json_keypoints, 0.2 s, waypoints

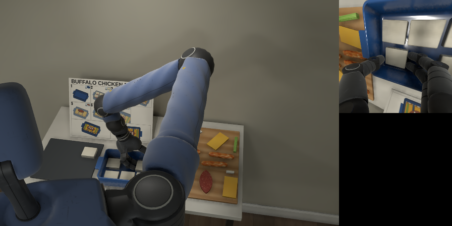R 667 -301 43, -14 -31 -94, 38 86 -34, 58, tips 0 -40 177, 15 41 178, -15 40 178. Camera -334 -163 1332, 69 -19 -70, -28 -96 -2
{"arm": {"points": [684.0, -263.8, 155.7, 652.0, -334.4, 56.1, 682.1, -267.1, 29.5], "thumb": [0.0, -40.2, 176.9], "index": [15.2, 41.4, 178.2], "middle": [-15.2, 39.8, 178.4]}}

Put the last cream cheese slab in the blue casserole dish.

{"arm": {"points": [680.8, -271.8, 156.1, 650.6, -338.5, 55.1, 676.8, -279.9, 31.7], "thumb": [0.0, -33.3, 175.0], "index": [15.2, 34.4, 177.1], "middle": [-15.2, 33.8, 177.5]}}
